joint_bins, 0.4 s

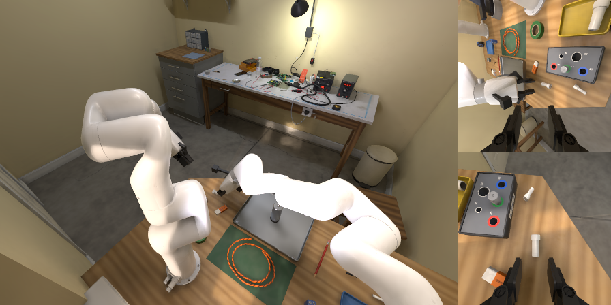R joints 54 57 12 67 11 33 -43, 402 365 72, -2 49 -87, 100 5 0, 38. L joints -52 9 0 114 26 95 121, 359 538 210, 0 -71 -71, 0 71 -71, 39. Camera -88 43 816, 64 38 -66, 51 -86 0

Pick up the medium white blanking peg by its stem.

129 129 127 125 128 130 130 109 128 128 128 128 128 128 128 112
